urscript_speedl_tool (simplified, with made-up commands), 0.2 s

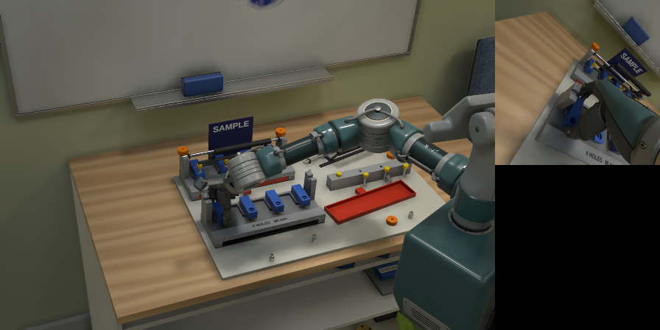R -18 1133 1316, -1 100 -1, -37 0 93, 63, tips 15 8 124, 24 86 126, 7 86 126, -10 42 56, -22 42 51. Camera 1197, 3 60 80, 100 -4 0

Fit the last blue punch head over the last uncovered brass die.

speedl(in_tool([0.001, 0.000, -0.010, 0.00, 0.00, 0.00]), a=5)
rq_move(82)
set_thumb([-0.005, -0.006, 0.000])
set_index([0.001, 0.017, 0.000])
set_middle([0.000, 0.017, 0.001])
set_ring([0.000, 0.000, 0.000])
set_little([0.000, 0.000, 0.000])
